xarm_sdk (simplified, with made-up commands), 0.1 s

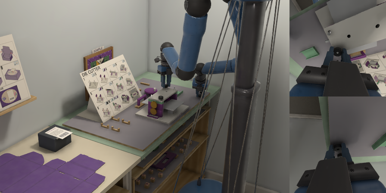R 248 -314 32, 11 -40 -91, 97 26 0, 25. L 379 -82 149, 0 0 -100, 52 85 0, 27. Base. Camera -625 1845 1001, 47 -79 -39, -86 -52 1
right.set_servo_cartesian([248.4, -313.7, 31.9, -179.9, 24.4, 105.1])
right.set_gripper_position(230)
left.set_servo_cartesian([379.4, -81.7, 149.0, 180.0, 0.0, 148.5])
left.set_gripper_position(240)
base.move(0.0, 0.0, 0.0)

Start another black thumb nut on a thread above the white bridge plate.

right.set_servo_cartesian([248.7, -314.0, 31.7, -180.0, 24.3, 105.1])
right.set_gripper_position(0)
left.set_servo_cartesian([379.5, -82.0, 146.9, 180.0, 0.0, 146.1])
left.set_gripper_position(376)
